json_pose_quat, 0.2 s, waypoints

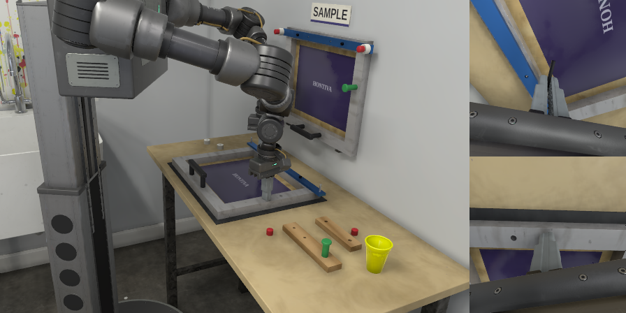R 444 21 37, 0 0 -100, -72 -69 0, 0. L 430 316 68, 0 0 -100, -99 13 0, 4. Base. Camera 414 -1086 602, -6 93 -37, 100 7 3
{"right": {"position": [0.444, 0.021, 0.037], "rotation": [0.000, 0.920, -0.391, 0.001], "gripper": 0.000}, "left": {"position": [0.430, 0.316, 0.068], "rotation": [0.001, 0.660, -0.751, 0.000], "gripper": 0.004}, "base": [0.000, 0.000, 0.000]}

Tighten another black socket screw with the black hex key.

{"right": {"position": [0.444, 0.022, 0.025], "rotation": [0.000, 0.920, -0.391, -0.001]}, "left": {"position": [0.413, 0.323, 0.066], "rotation": [0.002, 0.531, -0.847, -0.003], "gripper": 0.000}}
